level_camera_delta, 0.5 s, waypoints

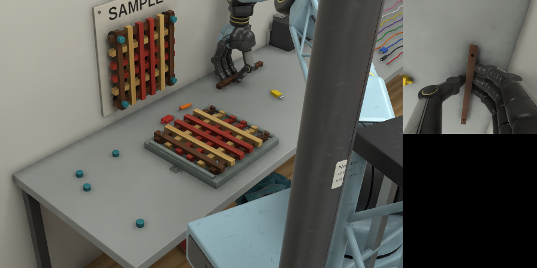R 124 812 1554, -4 100 2, -79 -4 61, 16, tips 0 -21 176, 30 19 178, 0 18 178, -30 18 178. Camera 1676, 1 56 83, 100 -2 0

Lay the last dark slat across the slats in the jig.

R500501500500500500484t500507498i500495499m500496499r500494499
